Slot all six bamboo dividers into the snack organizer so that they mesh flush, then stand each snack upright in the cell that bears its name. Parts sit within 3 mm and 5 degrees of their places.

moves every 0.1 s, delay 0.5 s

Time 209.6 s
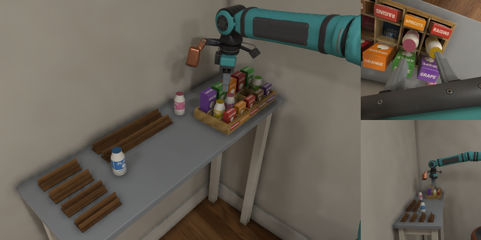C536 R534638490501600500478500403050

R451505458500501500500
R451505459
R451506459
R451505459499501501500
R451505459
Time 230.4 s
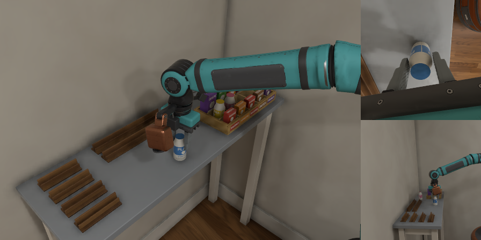C536 R498661440500600500582501442043

R501498499
R501498499500500500497
hold
hold
R502484501
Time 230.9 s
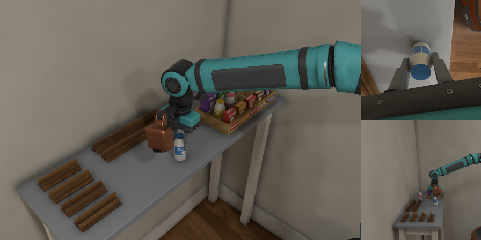C536 R498661440500600500582500442039

R504469504500501500500
R509453510500505500500
R516448518500509500500
R524453528500514500500
R531462536500518500500
R536473542500520500500
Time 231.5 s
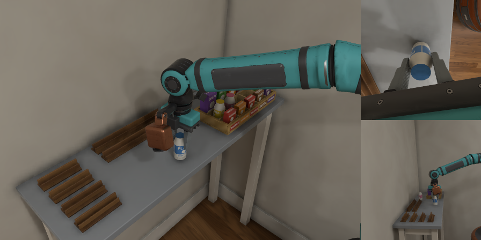C536 R498657440500600500581500442039

R537481544500521500500
R538486544500522500500
R538488544501522500500
R538488545501522500500
R538488545501522500500
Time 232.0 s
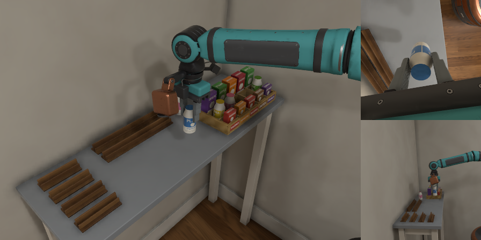C536 R508638453500600500567500426039

R538488545500522500500
R538488545500522499500
R538488545501522499500
R538489545501522499500
R537492544501521500500
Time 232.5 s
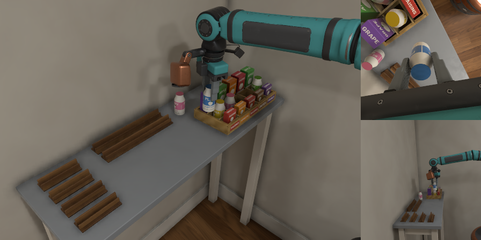C536 R524633473499600500539500408039

R537496544501521500500
R536507542501521500500
R533518539500519500500
R525532530500515500500
R516541520500509499500
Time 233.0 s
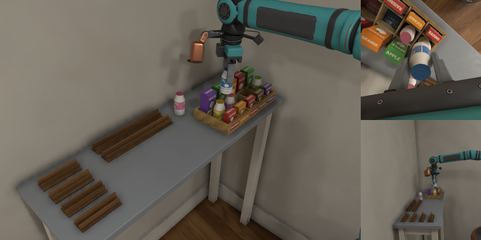C536 R541628493500600500506500400039

R508540509501505499500
R504531502
R501517499
hold
hold
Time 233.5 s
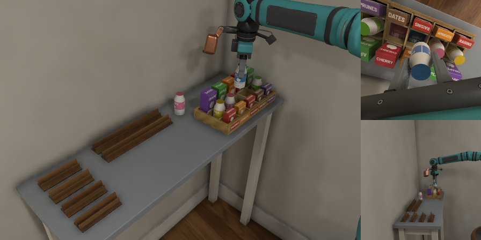C536 R553638509499600499479499402039

hold
hold
hold
hold
R500498499
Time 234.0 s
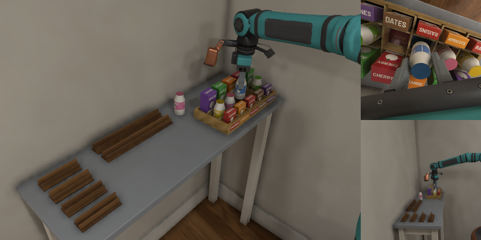C536 R554646510500600500478500403039

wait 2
R500510498
R499522498
R499529499
R500527499
R501520499
R501514499
R501508499
hold
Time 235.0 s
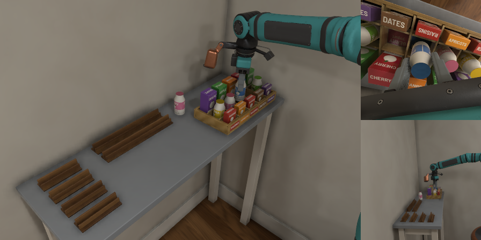C536 R554651509500600500478500403039

R500503499
R500504499500499500511
hold
hold
hold
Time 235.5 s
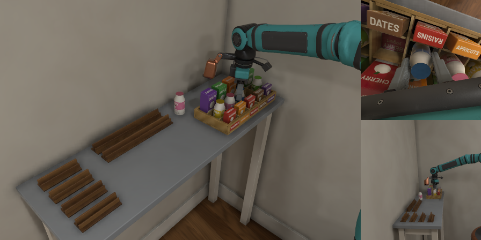C536 R554658509500600500478500403039

R501498499
hold
hold
R500484500
R500469500
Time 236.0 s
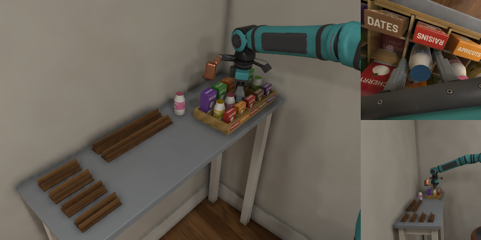C536 R554660509500600500479500402050

R500450499
R496443498500499500500
R479451497500492500500
R460468495500485500500
R445489494499480499500
R439500492499478500500
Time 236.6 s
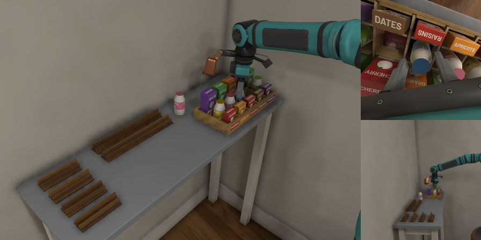C536 R554651509500600500479500402050

R438506492500477500500
R438507492500477501500
R439508492500477500500
R439509493500477500500
R441510492500478501500
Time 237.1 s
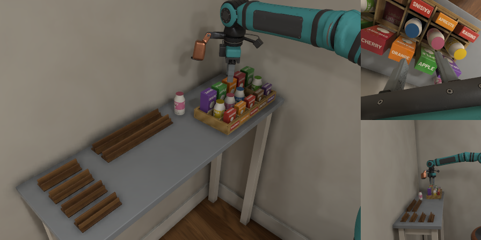C536 R537638508501600500500500400050

R445511493500479501500
R458513494500484501500
R472514496500489500500
R487509498
R496504499500498501500
